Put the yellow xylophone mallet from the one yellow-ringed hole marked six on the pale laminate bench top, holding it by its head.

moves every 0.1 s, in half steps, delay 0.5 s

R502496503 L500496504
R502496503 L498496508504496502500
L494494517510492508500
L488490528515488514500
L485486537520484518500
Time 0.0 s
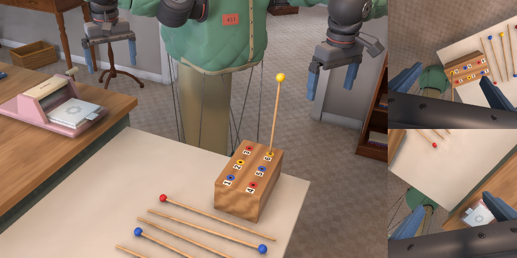C535 R442615490500600500410500456110e352563581 L583617454500600500410500456110e668576548

L482484541524480521500
L479486543525478523460
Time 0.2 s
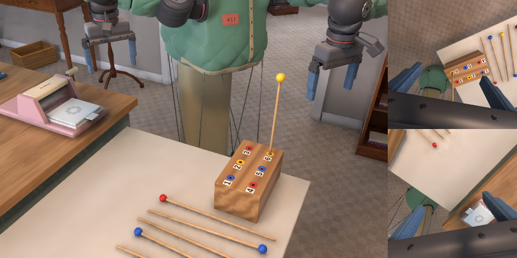C535 R442615490500600500410500456110e352563581 L583617455500600500410500456110e668576548

L478486541525478523460
L478486541525480523460
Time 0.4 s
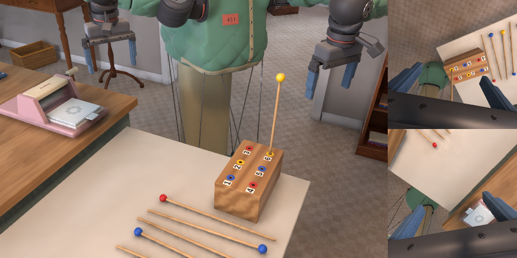C535 R442616490500600500410500456110e352563581 L582616456496600504412499453110e668576548

L476486542526480524460
L476488542526480524476
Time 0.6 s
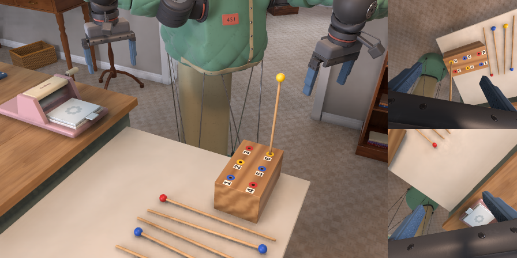C535 R442616490500600500410500456110e352563581 L580615460489599512415497447110e669578548

L478490541525480523500e507534500
L475492540527478521500
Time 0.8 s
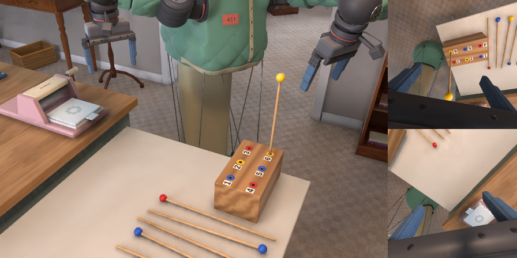C535 R442616490500600500410500456110e352563581 L578614464480596519420495440110e670581549

L476494535524480521500
L478498529521482520500
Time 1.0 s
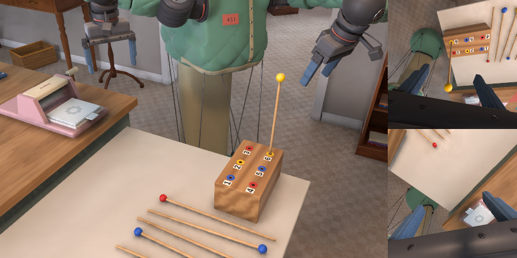C535 R442616490500600500410500456110e352563581 L575613468471592526425495434074e671584549

L483502522516486516500
L487502517513490511500
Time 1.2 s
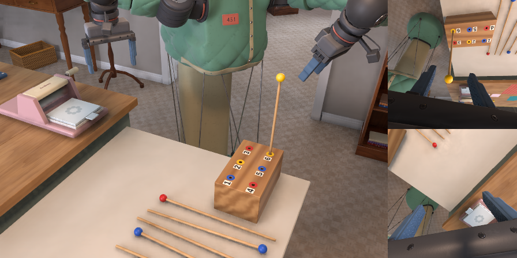C535 R442616490500600500410500456110e352563581 L573612472462587531430495428060e673588550

L492500510509494507500
hold
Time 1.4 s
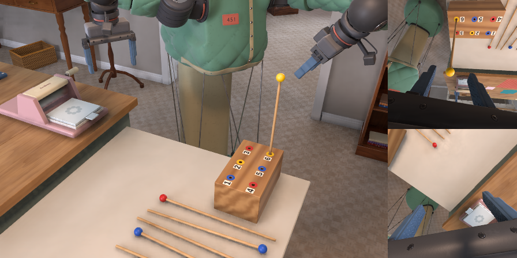C535 R442615490500600500410500456110e352563581 L570611475453581535436497423060e675591551

hold
L502498503
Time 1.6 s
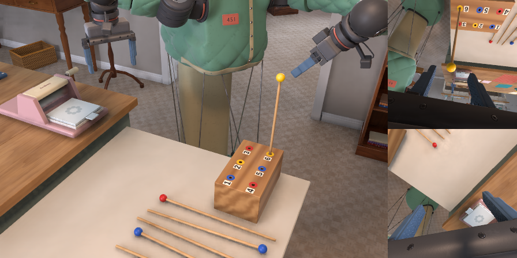C535 R442616490500600500410500456110e352563581 L568611478446575538441498419060e677595552

hold
hold
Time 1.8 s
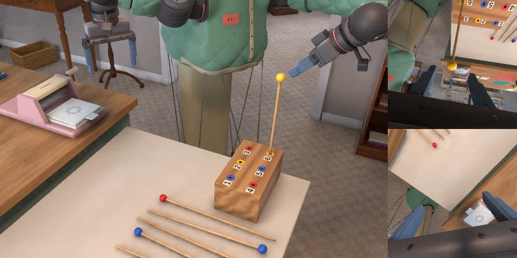C535 R442615490500600500410500456110e352563581 L567612479443572539444500417060e678598553

L504496507
hold
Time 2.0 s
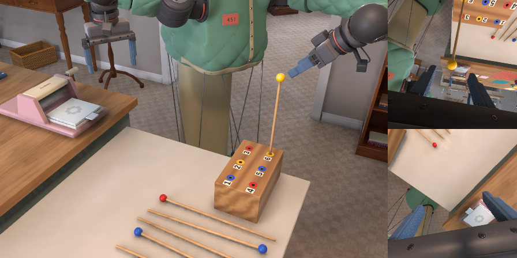C535 R442616490500600500410500456110e352563581 L566612479441571540444500417060e678599553

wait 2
L487512510498500501500
L475528517
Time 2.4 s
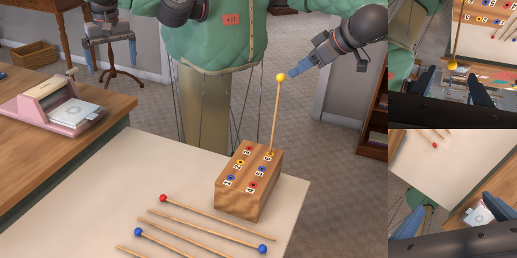C535 R442616490500600500410500456110e352563581 L567612479441571540444500417060e678599553

L469536523
L469534523
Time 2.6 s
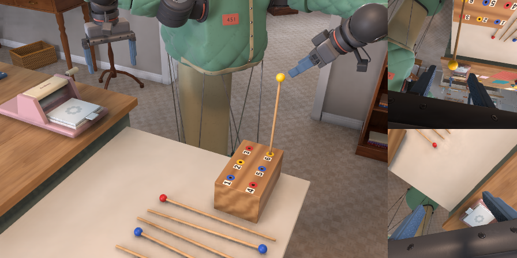C535 R442616490500600500410500456110e352563581 L567612480441571540444500417060e679599553

L474528520e490512492
L480522517e491514493
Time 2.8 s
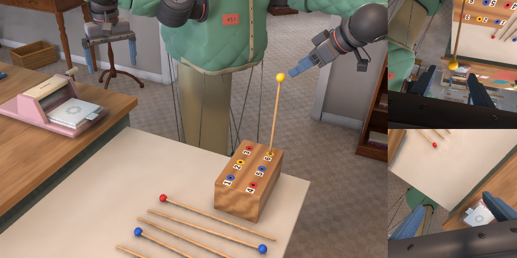C535 R442616490500600500410500456110e352563581 L567612480441571540444500417060e679599553

L488512512e490512492
L492508510e491514493
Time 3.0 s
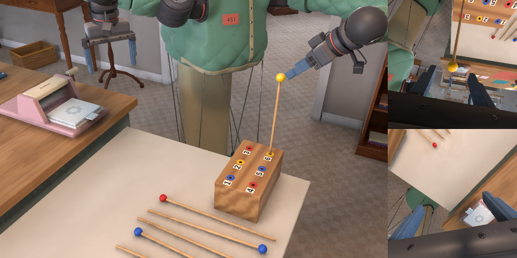C535 R442616490500600500410500456110e352563581 L564615481441571539444500417060e678601553

L497504506e490504492
L499498505
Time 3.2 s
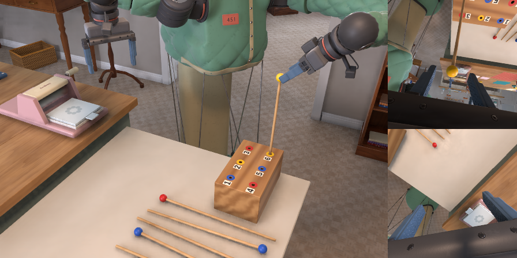C535 R442616490500600500410500456110e352563581 L561619483441571539444500417060e678603553

hold
L502496503500500500460
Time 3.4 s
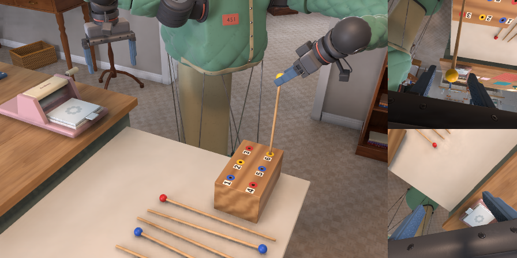C535 R442616490500600500410500456110e352563581 L559621484441571539444500417060e678603553

L502496503500500500460
L502498503500500500460
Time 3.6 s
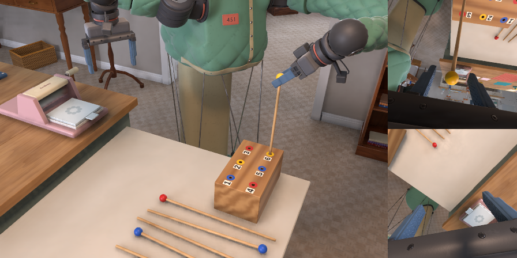C535 R442616491500600500410500456110e352564581 L558623485441571539444500417060e678605553

L499498503500500500460
L501498502500500500467
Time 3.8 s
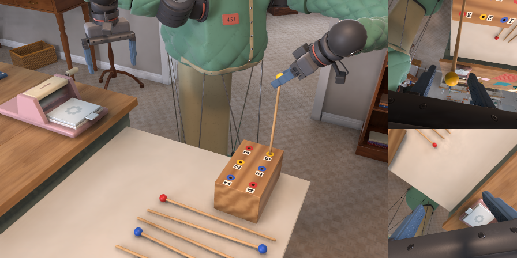C535 R442616490500600500410500456110e352564581 L558623485441571539444500417060e678604553

hold
hold
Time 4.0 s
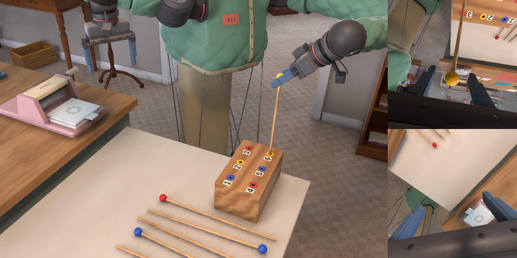C535 R442616490500600500410500456110e352564581 L558623485441571539444500417060e678604553

hold
L500496504
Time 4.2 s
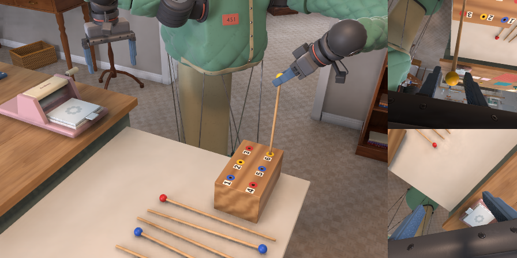C535 R442616490500600500410500456110e352564581 L558623485441571539444500417033e678604553

L500488504
L500476504
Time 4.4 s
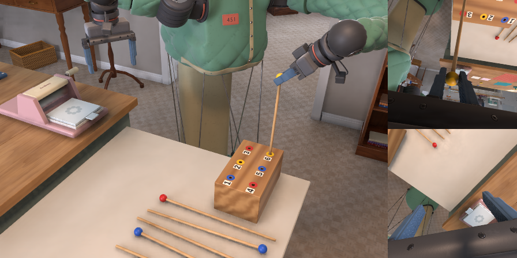C535 R442616490500600500410500456110e352564581 L558623485441571539444500417023e678604553

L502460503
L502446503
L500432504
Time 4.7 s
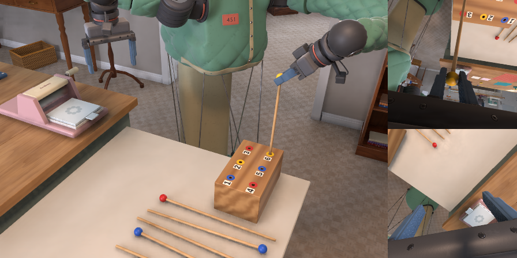C535 R442616490500600500410500456110e352564581 L558623485441571539444500417022e678604553

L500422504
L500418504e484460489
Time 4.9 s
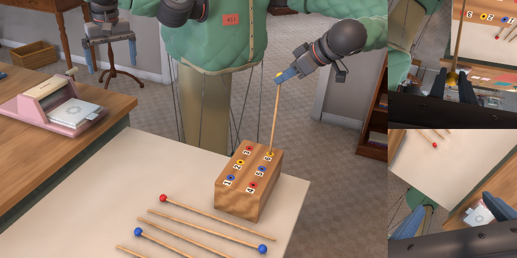C535 R442616490500600500410500456110e352564581 L558622485441571539444500417022e678604553

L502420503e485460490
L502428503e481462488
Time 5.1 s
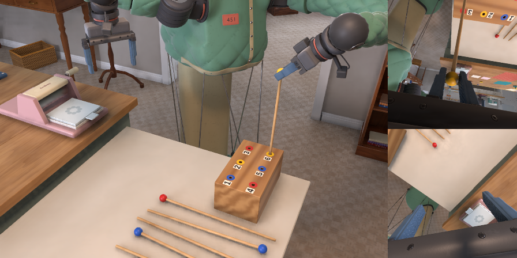C535 R442616490500600500410500456110e352564581 L558618485441571539444500417024e678602553

L502444503e486474492
L502468503
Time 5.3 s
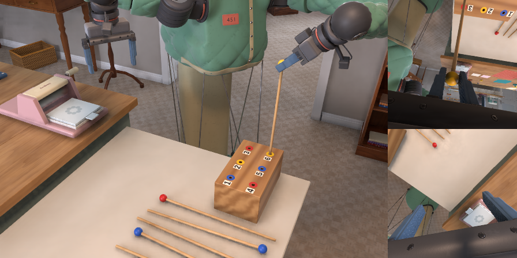C535 R442616490500600500410500456110e352564581 L558611485441571539444500417023e677599552

L501486502
hold
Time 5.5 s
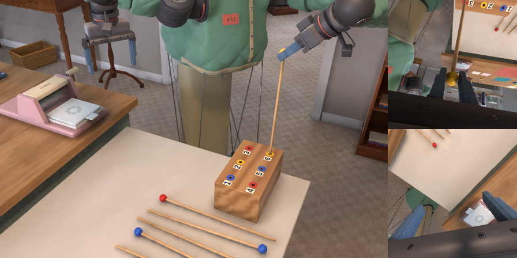C535 R442616490500600500410500456110e352563581 L558605485441571539444500417023e676595552

hold
L490496506495508496500
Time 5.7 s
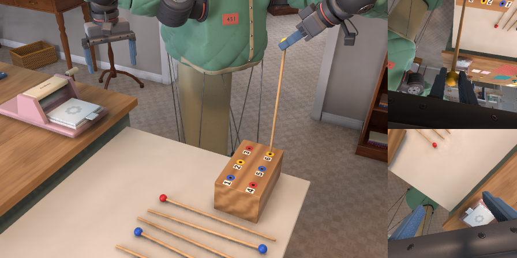C535 R442616491500600500410500456110e352563581 L558596485441571539444500417022e676591552

L476496507492514491500
L460496507486522485500
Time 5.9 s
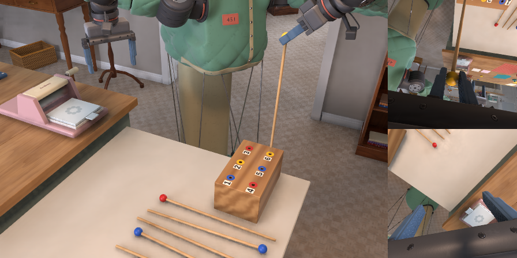C535 R442615490500600500410500456110e352563581 L558593485441571539444500417022e675588551

L450500506484528481500
L446504506481530479500
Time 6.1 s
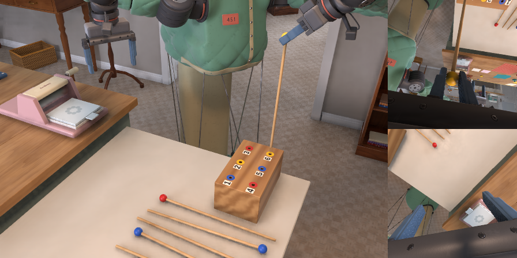C535 R442616490500600500410500456110e352563580 L558593485441571539444500417022e675588551

L447508508479530480500
L450510509478530483500
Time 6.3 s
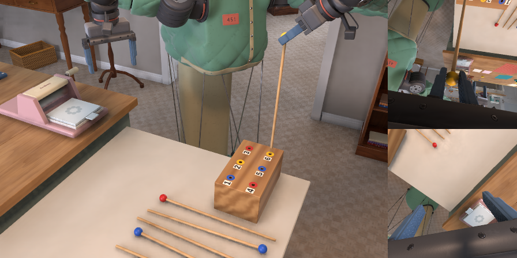C535 R442615490500600500410500456110e352563581 L557593485444572540441499419022e674588551

L448514507478530483500e432470468
L449522504477530485500e433474470
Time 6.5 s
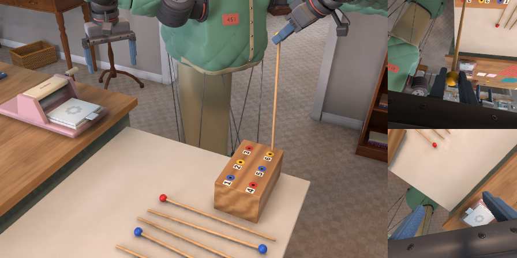C535 R442616490500600500410500456110e352563581 L552593486451577541435499424022e670585548

L447526505477530485500
L446530506476530486500
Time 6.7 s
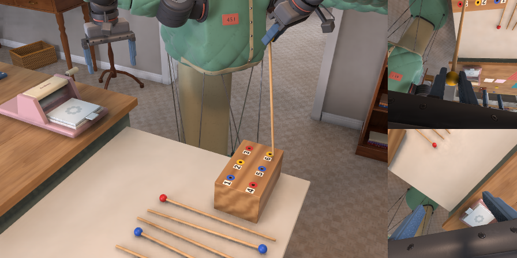C535 R441616490500600500410500456110e352563581 L546594486462583540427500431022e663581544

L446534506474530487500
L446538506473530490500
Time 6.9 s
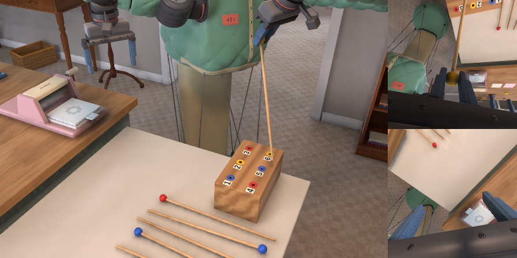C535 R442616490500600500410500456110e352563580 L541596486471588537420499440022e657578541

L447540505474530492500
L447546505474530495500
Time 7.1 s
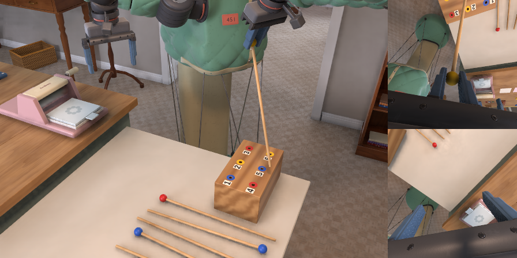C535 R442616491500600500410500456110e352563580 L536599486480592533414499449022e651574538

L447550505474530495500
L446556506472530496500
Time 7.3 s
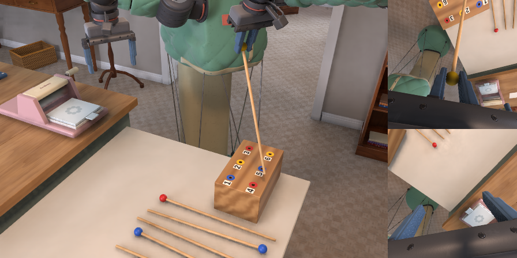C535 R442616490500600500410500456110e352564580 L529602487488596526409500459022e645572536

L443558506472530496500
L445562505471530498500e460514484
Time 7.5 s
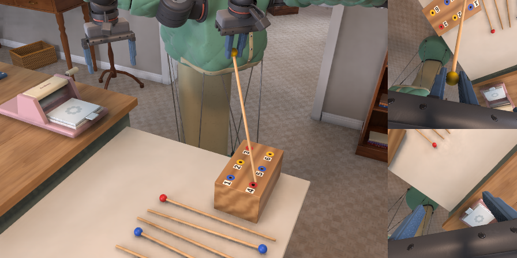C535 R441616490500600500410500456110e352564580 L524606487494598519405500469022e641571534

L445566505472532500500e463518485
L446572506472530503500
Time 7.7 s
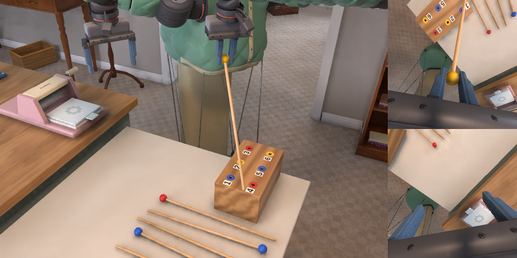C535 R442616490500600500410500456110e352564580 L518612487497599510402499479022e636571532

L444576507473530505500
L445582505473530505500
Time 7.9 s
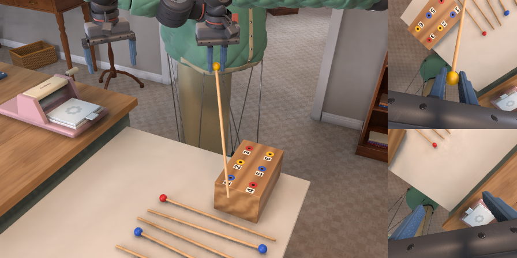C535 R442616490500600500410500456110e352564580 L513618487500600501400500490022e632572531

L445588505474530506500
L443588506475530508500
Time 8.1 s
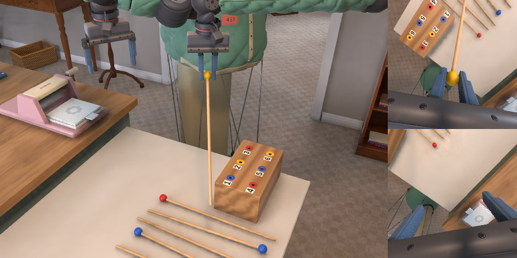C535 R442616490500600500410500456110e352564580 L507625488500600491400500501022e629573529

L443592506474530511500
L444594507474530511500
